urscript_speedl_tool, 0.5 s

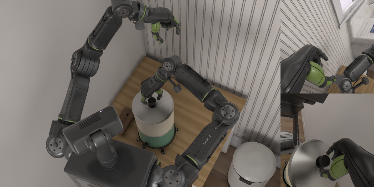R -92 1394 779, -1 100 0, -94 -1 -35, 30, tips 15 16 124, 15 78 125, 7 44 74, -10 40 66, -22 39 59. L -2 1022 830, 24 96 -14, -91 17 -38, 33, tips 15 -14 124, 15 -80 126, 6 -43 74, -10 -40 66, -21 -39 60. Base. Camera 1771, -9 86 50, 99 10 0

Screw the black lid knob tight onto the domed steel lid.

speedl(in_tool([0.000, 0.001, 0.000, 0.01, -0.01, 0.01]), a=5) # right
rq_move(196) # right
set_thumb([0.000, 0.010, 0.000]) # right
set_index([0.000, -0.010, 0.000]) # right
set_middle([0.000, 0.000, 0.000]) # right
set_ring([0.000, 0.000, 0.000]) # right
set_little([0.000, 0.000, 0.000]) # right
speedl(in_tool([0.001, -0.001, 0.000, 0.00, 0.00, 0.00]), a=5) # left
rq_move(169) # left
set_thumb([0.000, 0.000, 0.000]) # left
set_index([0.000, 0.000, 0.000]) # left
set_middle([0.000, 0.000, 0.000]) # left
set_ring([0.000, 0.000, 0.000]) # left
set_little([0.000, 0.000, 0.000]) # left
set_base([0.000, 0.000, 0.000])
